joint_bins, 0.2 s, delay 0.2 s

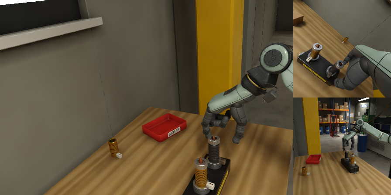R joints 35 2 119 20 -88 -29, 500 -193 144, 0 0 -100, 100 -2 0, 35, tips 19 22 149, 18 101 150, 8 53 89, -13 49 80. Torso joints 786. Base. Camera 403 431 553, 44 -81 -39, -90 -43 -11

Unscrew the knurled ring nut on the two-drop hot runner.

122 131 125 125 130 133 69 128 128 128 128 125 128 128 128 128 128 128 128 128 128 128 128
